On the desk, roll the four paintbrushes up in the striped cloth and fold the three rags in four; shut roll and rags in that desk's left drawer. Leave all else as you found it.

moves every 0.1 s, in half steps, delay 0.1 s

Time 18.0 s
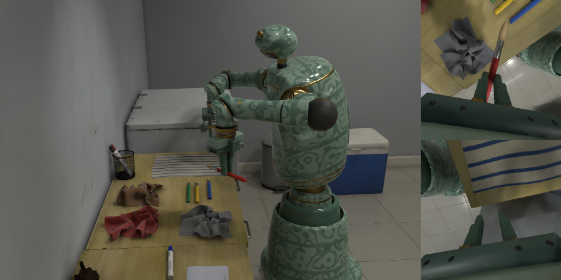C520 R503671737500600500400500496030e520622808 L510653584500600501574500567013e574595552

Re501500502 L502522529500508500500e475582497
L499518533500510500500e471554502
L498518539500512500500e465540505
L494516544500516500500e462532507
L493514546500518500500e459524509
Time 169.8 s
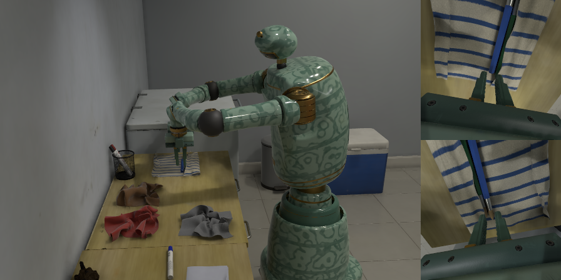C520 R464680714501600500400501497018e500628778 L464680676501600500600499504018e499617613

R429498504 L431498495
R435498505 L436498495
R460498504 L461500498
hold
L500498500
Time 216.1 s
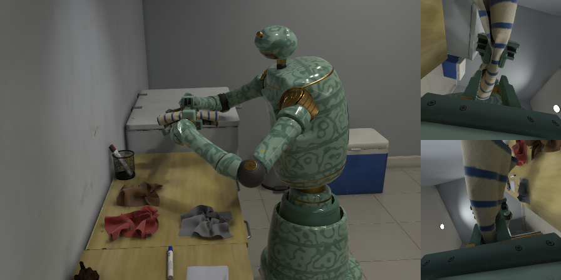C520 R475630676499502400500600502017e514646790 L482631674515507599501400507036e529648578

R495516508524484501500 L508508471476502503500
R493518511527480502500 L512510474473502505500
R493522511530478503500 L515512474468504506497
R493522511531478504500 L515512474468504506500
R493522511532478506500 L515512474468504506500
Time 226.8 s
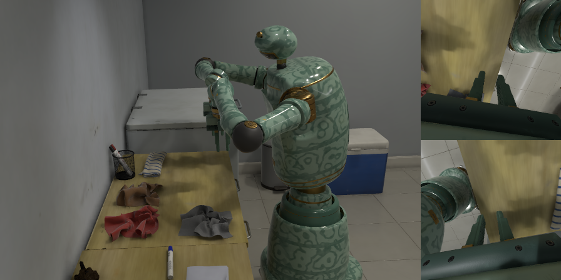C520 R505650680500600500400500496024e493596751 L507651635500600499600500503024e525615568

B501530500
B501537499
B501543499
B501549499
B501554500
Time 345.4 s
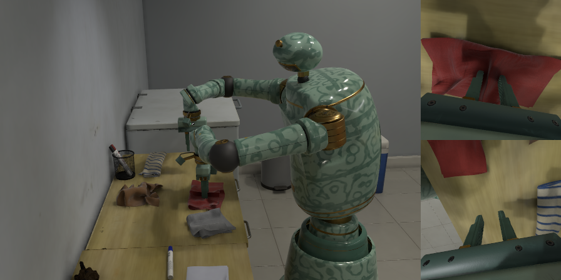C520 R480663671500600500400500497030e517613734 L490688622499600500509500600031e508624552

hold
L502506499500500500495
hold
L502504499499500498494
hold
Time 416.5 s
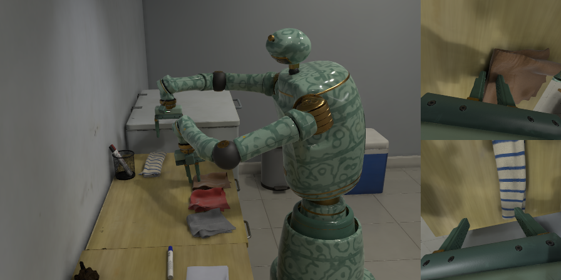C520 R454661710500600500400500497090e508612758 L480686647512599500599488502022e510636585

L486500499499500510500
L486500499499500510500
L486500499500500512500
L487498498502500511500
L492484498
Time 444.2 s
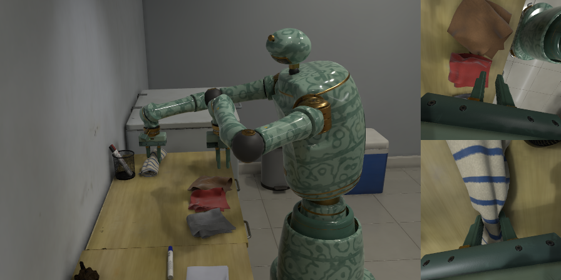C520 R436687702500600500400500502030e502626732 L507662621500600500600500503020e524616551

R503494501500500500504
R503492501500500500504
R503488501
R503484501500500500504
R504482500
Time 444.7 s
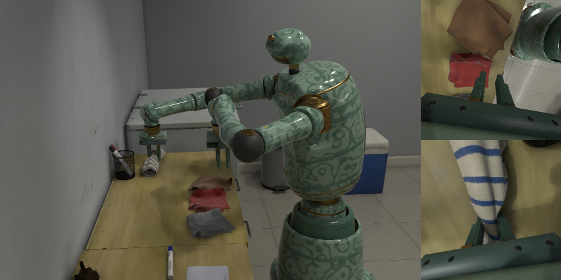C520 R437686702500600500400500502026e502625733 L507662621500600500600500503020e524616551

R504484500500500500504
R503490501
R502496499500500500504
R502498499
hold
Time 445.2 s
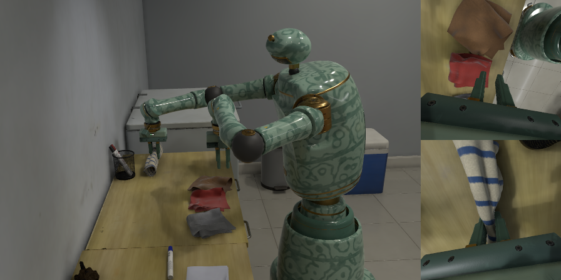C520 R437683702500600501400500502016e502624735 L507662621500600500600500503020e524616551

hold
hold
hold
hold
hold
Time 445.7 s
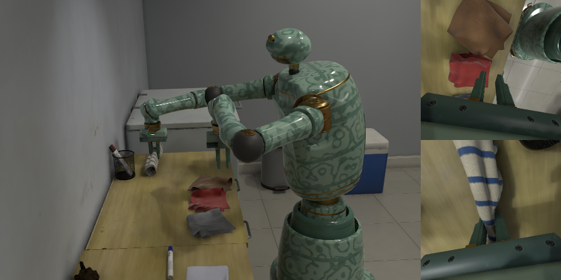C520 R437683702500600501400500502016e502624735 L507662621500600500600500503020e524616551

hold
hold
hold
hold
hold
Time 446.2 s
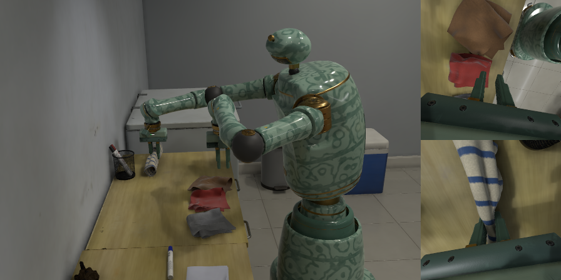C520 R437683702500600501400500502016e502624735 L507662621500600500600500503020e524616551

hold
hold
hold
hold
hold
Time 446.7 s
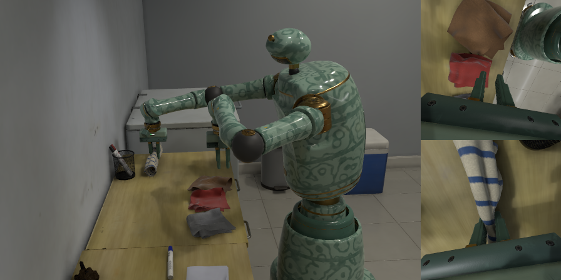C520 R437683702500600501400500502016e502624735 L507662621500600500600500503020e524616551

hold
hold
hold
hold
hold
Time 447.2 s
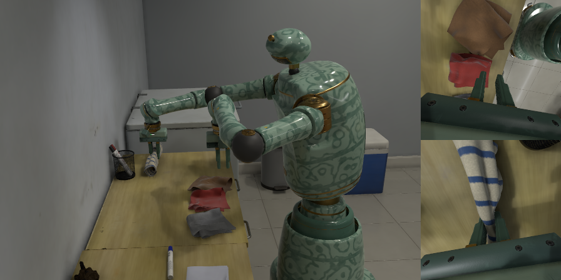C520 R437683702500600500400500502016e502624735 L507662621500600500600500503020e524616551

hold
hold
R506486501
R512474500
R514468501500498500500
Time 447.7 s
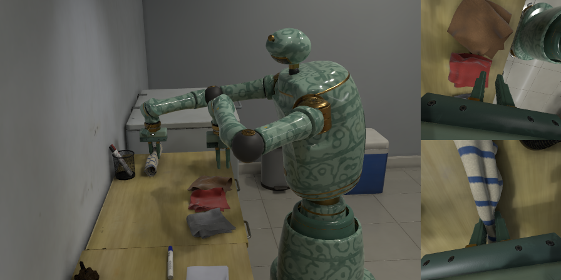C520 R438682702500600501400500502016e502624735 L507662621500600500600500503020e524616551

R514468501
R517470501500498500500
R521474499
R526480500
R533484501500498500500e507486534
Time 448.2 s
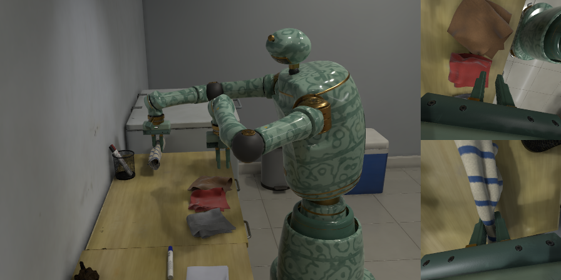C520 R442674702500600501400500501016e503621742 L507662621500600500600500503020e524616551

R536486501
R539488502
R540490501499498498500
R540490501
R539490499
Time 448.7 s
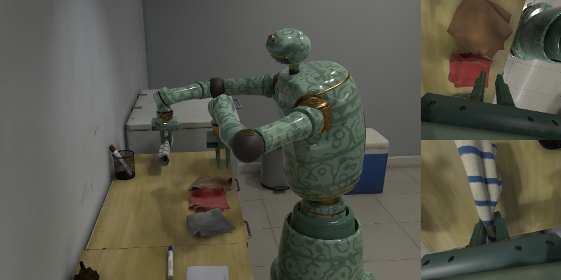C520 R452671702499600501400499499016e505618751 L507662621500600500600500503020e524616551

R539490499
R540490501500498500500
R540490501
R540492501
R540492501501498497500
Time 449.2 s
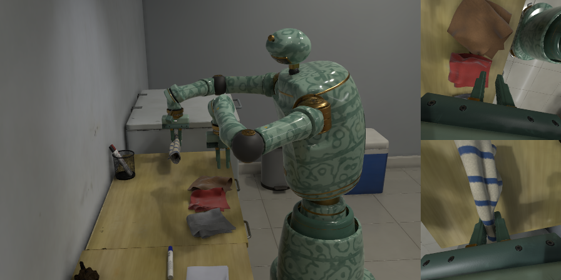C520 R462669702499600501400499498016e509617759 L507662621500600500600500503020e524616551

R539490499
R536490501
R523492500
hold
hold
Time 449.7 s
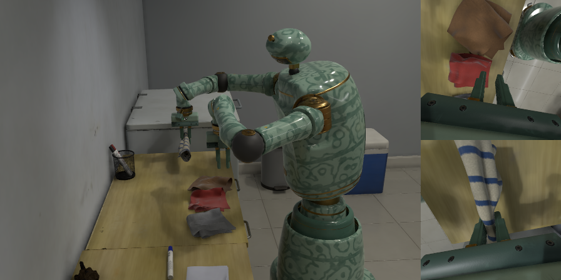C520 R472667703500600501400500497016e511615763 L507662621500600500600500503020e524616551

hold
hold
hold
hold
hold
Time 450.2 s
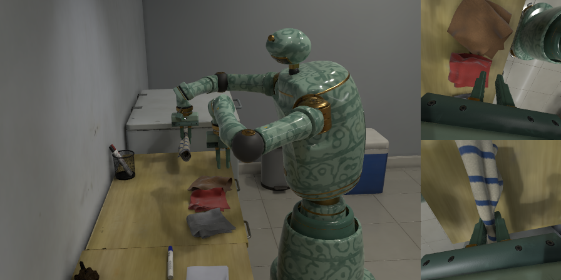C520 R472667703500600501400500497016e511614763 L507662621500600500600500503020e524616551

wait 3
B499502500
B497504500
B496505500
R503498501 B496505500
B495506500
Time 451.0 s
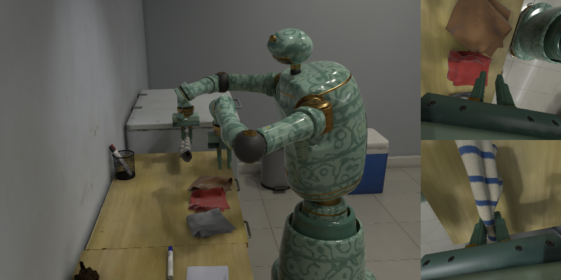C520 R473667701500600501400500497016e512615762 L508662620500600500600500503020e525616550

B495507499
B495508499
B494508500
B494508500
B494508500
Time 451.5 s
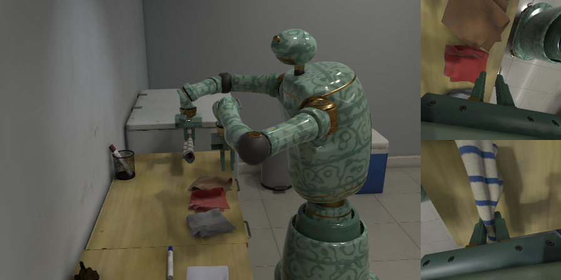C520 R476667697500600501400500497016e515615758 L511662616500600500600500503020e528616546

B494508500
B494507500
B495506500
B496506500
B496505499
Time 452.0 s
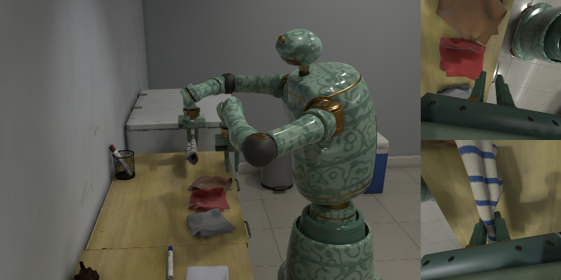C520 R479667694500600501400500497016e518615755 L515662612500600500600500503020e531616542

B497504499
hold
B499501500
hold
B499502500
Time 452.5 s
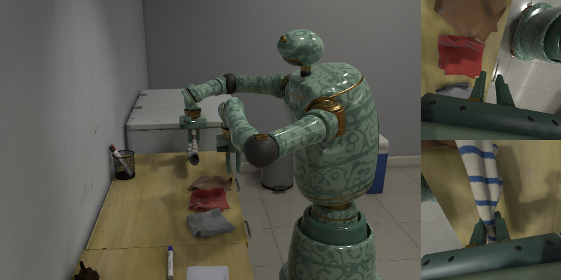C520 R480667692500600501400500497016e520615753 L515662611500600500600500503020e532616541

B498503500
B497504500
B496505500
B496506500
B495506500
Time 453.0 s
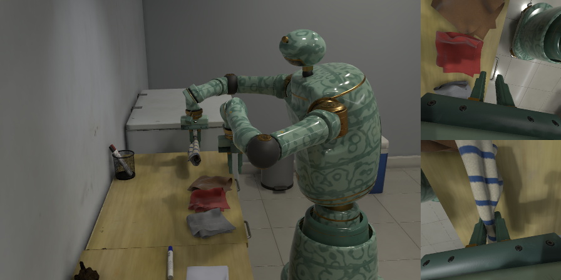C520 R482667690500600501400500497016e521615751 L517662609500600500600500503020e533616539

B495507500
B494508500
B494508500
B494508500
B494508499
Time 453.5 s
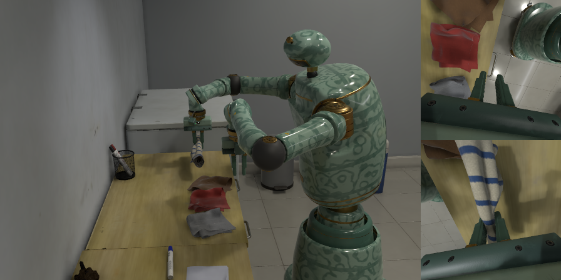C520 R485667686500600501400500497016e524615747 L520662605500600500600500503020e537616535

B494508499
B495507500
B495506500
B496506500
B497505500
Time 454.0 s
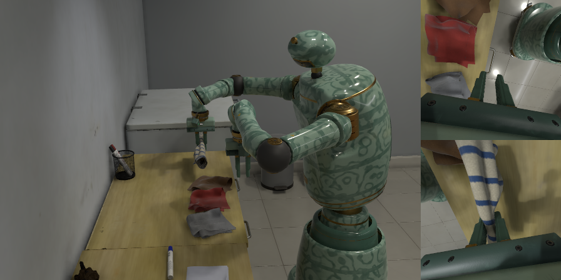C520 R488667683500600501400500498016e528615744 L523662601500600500600500503020e540616531

B498503500
hold
B499501500
hold
B498502500
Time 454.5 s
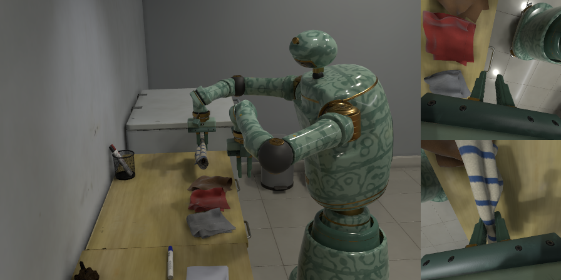C520 R489667682500600501400500498016e529615742 L524662600500600500600500503020e541616530

B498503500
B497505499
B496506500
B495506500
B495506500
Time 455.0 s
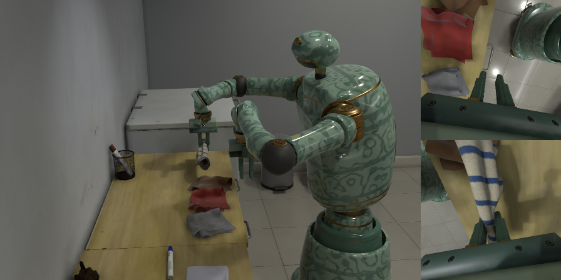C520 R491667679500600501400500498016e530615740 L526662598500600500600500503020e542616528

B494507499
B494508500
B494509500
B494509500
B494508499
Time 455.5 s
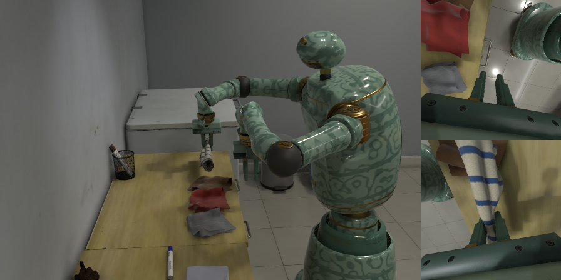C520 R494667675500600501400500498016e534615736 L529662594500600500600500503020e545616524

B495507500
B495506500
B495505500
B496505500
B498504500
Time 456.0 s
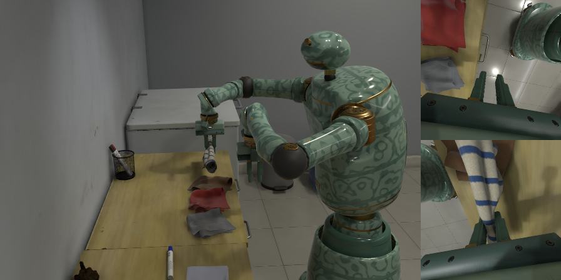C520 R497667672500600501400500498016e537615733 L532662590500600500600500503020e548616521

B499503500
hold
B499500500
B498501500
B498503499
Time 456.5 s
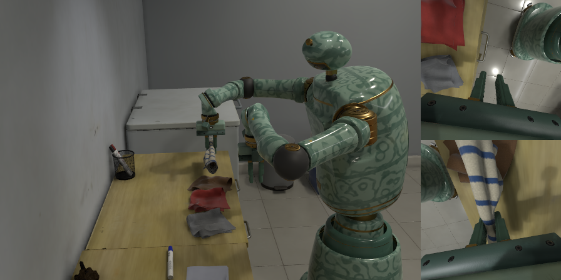C520 R498667671500600501400500498016e538615731 L533662589500600500600500503020e549616519

B497504499
B496505500
B496506500
B495507500
B494507500
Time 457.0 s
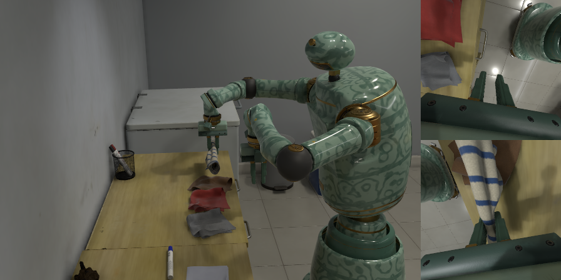C520 R500667669500600501400500498016e540615729 L535662587500600500600500502020e551616517

B494508500
B494508500
B494508499
B494508499
B495508500
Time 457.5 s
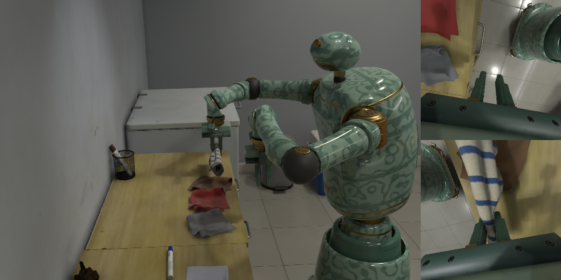C520 R503667665500600501400500498016e543615725 L538662583500600500600500502020e554616513

B495507500
B495506500
B496505500
B497504500
B497503500
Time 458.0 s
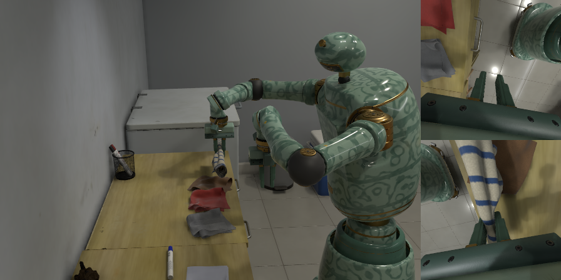C520 R506667661500600501400500498016e546615722 L541662579500600500600500502020e557616509

B498502500
hold
B499502500
B498503500
B497505500
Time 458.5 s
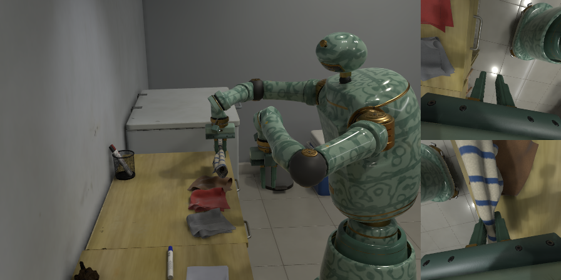C520 R507667660500600501400500498016e547615721 L541662578500600500600500502020e558616508

B495506500
B494507499
B495507499
B495507500
B496506500
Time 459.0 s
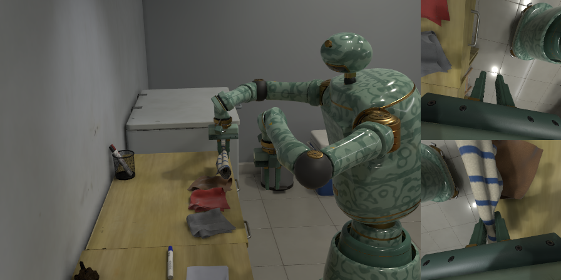C520 R510667657500600501400500498016e549615718 L544662575500600500600500502020e560616505

B497504500
hold
hold
hold
hold
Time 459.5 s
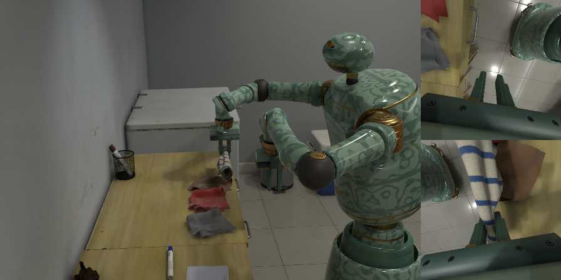C520 R511667656500600501400500498016e551615716 L545662574500600500600500502020e561616503

hold
hold
L497514502506504510500
L491530505513508520503
L491534505516510526500
L490532506516510526500
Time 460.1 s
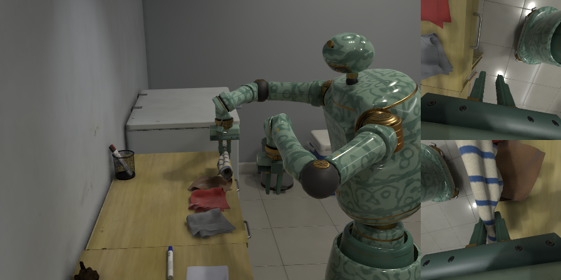C520 R511667655500600501400500498016e551615716 L544666574491599506600509499023e564621502

L490532506515510524500
L490532506515512524500
L491530505516510526500
L491530505516510526500
L490530506516510526503
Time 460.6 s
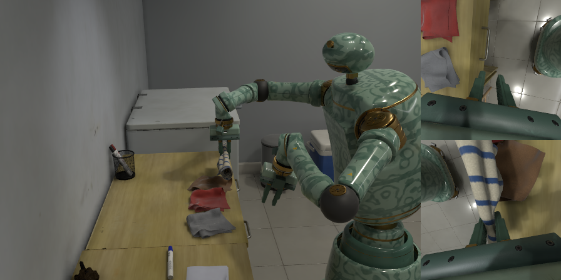C520 R511667656500600501400500498016e551615716 L541675576470593522594533492023e575635496

L490530506516510526500
L491530505516510526500
L491530505516510526500
L491528505515510524500
L491528505516510526500
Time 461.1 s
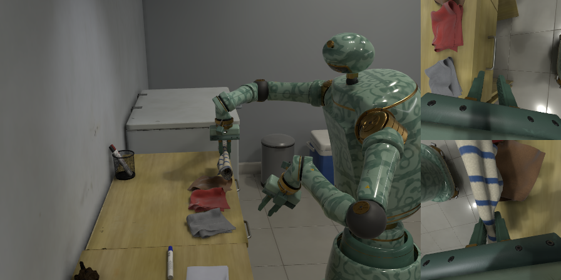C520 R511667655500600501400500498016e551615716 L538684577453580537583555489026e590643490

L491528505516510526503
L491528505517510524500
L491528505517510524500
R500498500500500500504 L491528505515508524500
L494528506515508524500
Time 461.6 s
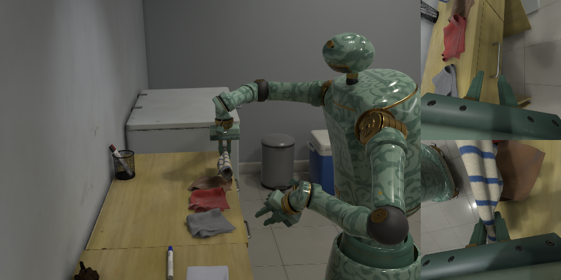C520 R511667656500600501400500498016e551615716 L536692579441561553567574491029e602646487

L495526508515510524500
L497524507514508522500
L498522508512506519500
L499524510509506515500
L498522513509506515500
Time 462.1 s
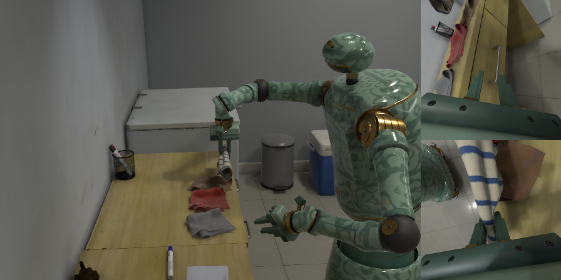C520 R511667655500600501400500498016e551615716 L535699581435542564551586495029e610653489

L500522512509506515500
L499522510509506515500
L499522510509506515500
L501520509508506514500
L501512506505504509500
